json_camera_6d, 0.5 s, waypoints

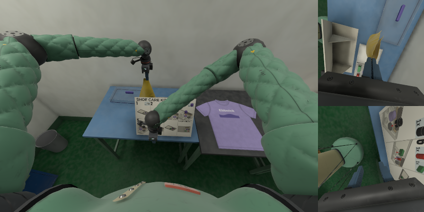R -29 204 684, 0 66 75, 9 -75 66, 45. L -88 -208 797, 0 67 75, 2 -75 67, 2. Base. Head 0 48. Camera 772, 0 -66 -75
{"right": {"position": [-0.029, 0.204, 0.684], "rotation": [-0.996, -0.072, 0.059, 0.093, -0.746, 0.660], "gripper": 0.045}, "left": {"position": [-0.088, -0.208, 0.797], "rotation": [-1.000, -0.018, 0.016, 0.024, -0.745, 0.667], "gripper": 0.002}, "base": [0.000, 0.000, 0.000], "head": [-0.002, 0.839]}

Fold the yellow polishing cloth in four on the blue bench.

{"right": {"position": [-0.029, 0.205, 0.684], "rotation": [-0.996, -0.072, 0.058, 0.093, -0.746, 0.660], "gripper": 0.045}, "left": {"position": [-0.173, -0.221, 0.745], "rotation": [-0.999, -0.026, 0.027, 0.037, -0.753, 0.658], "gripper": 0.000}, "base": [0.000, 0.000, 0.000], "head": [-0.001, 0.838]}
